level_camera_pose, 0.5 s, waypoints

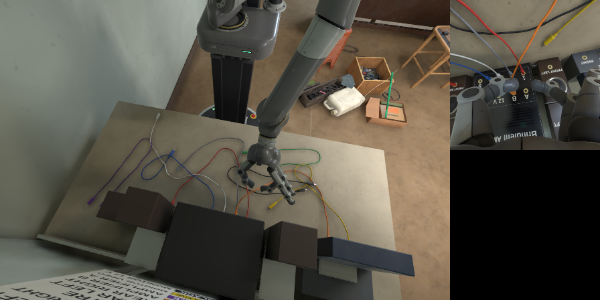R 116 742 203, -12 75 -65, 91 -18 -37, 22, tips 0 -24 158, 30 122 160, 0 22 160, -30 125 157. Base. Camera 863, 0 90 43, 100 0 0
R529685301488575435591482463022t500500500i500500500m500500500r500500500 B500500500

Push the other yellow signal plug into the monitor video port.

R547697296463580453566487426022i500504496r500500501
